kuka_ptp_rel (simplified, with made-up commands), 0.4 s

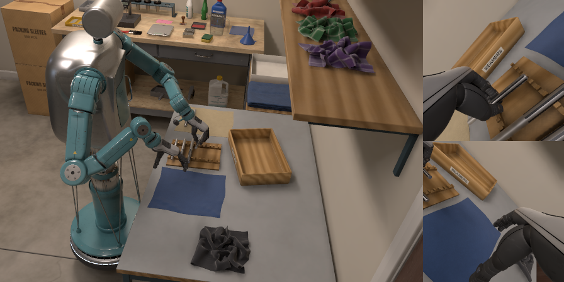R joints -6 40 7 143 31 -89 27, 358 -309 970, 0 0 -100, 100 0 0, 96, tips 15 -12 123, 21 106 124, 4 106 125. L joints 54 15 -79 94 16 -78 72, 478 5 864, 0 -1 -100, -100 10 0, 0, tips 15 -38 124, 21 -53 125, 4 -54 125. Torso joints 364. Base. Camera 446 -1463 1960, 5 80 -59, 100 -2 6

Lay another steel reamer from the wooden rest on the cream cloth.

L: PTP_REL {A1 -0.77, A2 6.18, A3 1.22, A4 4.68, A5 1.07, A6 0.89, A7 -1.57}
